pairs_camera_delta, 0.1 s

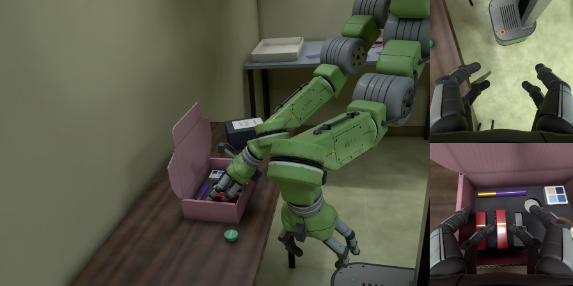R 19 141 1127, -51 66 56, 33 -45 83, 100, tips 18 -59 147, 18 57 147, -18 18 147, -18 -18 146. L 196 202 748, 29 68 67, 84 15 -52, 95, tips 19 67 147, 18 -44 147, -18 -29 146, -18 49 146. Base. Camera 673, -12 -89 -44

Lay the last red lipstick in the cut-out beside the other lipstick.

R: position x=+0 y=+2 z=+0 rotation rx=+0.2 ry=+0.0 rz=-0.1 grip=+2 thumb thumb_x=+0 thumb_y=-2 thumb_z=-1 index index_x=+0 index_y=+0 index_z=+0 middle middle_x=+0 middle_y=+6 middle_z=+0 ring ring_x=+0 ring_y=-5 ring_z=+1 | L: position x=+0 y=+0 z=+0 rotation rx=+0.1 ry=+0.0 rz=+0.0 grip=+1 thumb thumb_x=+0 thumb_y=+0 thumb_z=+0 index index_x=+0 index_y=+0 index_z=+0 middle middle_x=+0 middle_y=+0 middle_z=+0 ring ring_x=+0 ring_y=+0 ring_z=+0 | base forward=+0 left=+0 turn_left=+0.0
